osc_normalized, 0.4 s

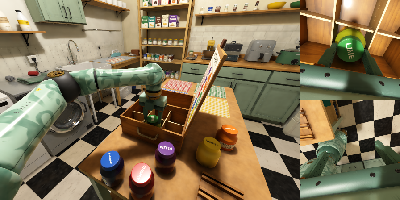R 349 -342 236, -5 0 -100, 0 -100 0, 110. L 580 203 108, 1 1 -100, 0 -100 -1, 59. Base. Head 25 30. Camera 196 38 449, 79 37 -50, 42 -91 0

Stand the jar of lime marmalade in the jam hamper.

[0.000, 0.000, 0.000, 0.000, 0.000, 0.000, -1.00, 0.000, -0.003, -0.011, 0.000, 0.004, 0.000, -0.32, 0.000, 0.000, 0.000, 0.000, 0.000]
